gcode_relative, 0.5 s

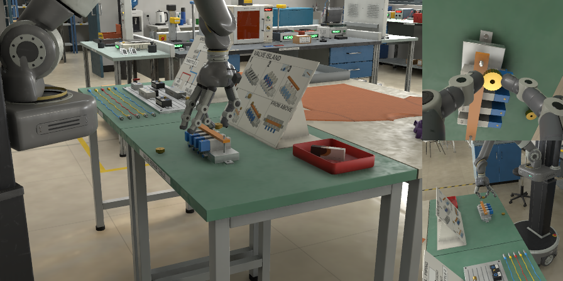R 583 -16 922, -1 1 -100, -98 22 1, 21, tips 0 -23 176, 30 103 174, 0 21 178, -30 95 176. Camera -410 -1048 1289, 65 70 -29, 73 -69 -1

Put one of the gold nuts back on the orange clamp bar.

G91 G1 X12.9 Y-8.5 Z-14.9 A-0.1 B-0.2 C-1.7 S5.7
